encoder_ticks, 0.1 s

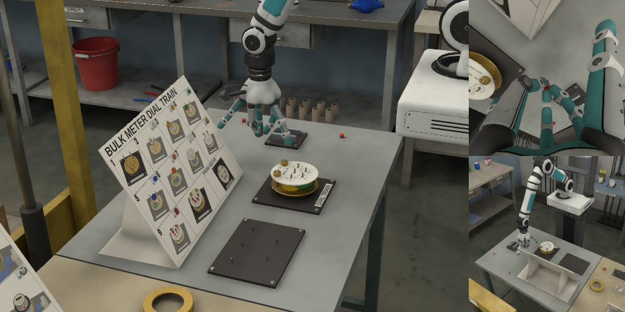R joints 5 42 110 0 28 93, 554 -43 100, 0 0 -100, -13 -99 0, 8, tips 0 -12 147, 103 -34 138, 7 9 147, -7 9 147, -95 -31 142. Torso joints 824. Base. Camera -23 1389 852, 37 -80 -47, -92 -40 -4
2104,2524,3294,2043,2370,3106,8,0,-12,147,103,-34,138,7,9,147,-7,9,147,-95,-31,142,824,0,0,2048

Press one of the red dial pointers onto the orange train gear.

2072,2472,3391,2053,2327,3266,0,0,-8,144,103,-34,138,3,5,144,-4,5,144,-95,-31,142,824,0,0,2048
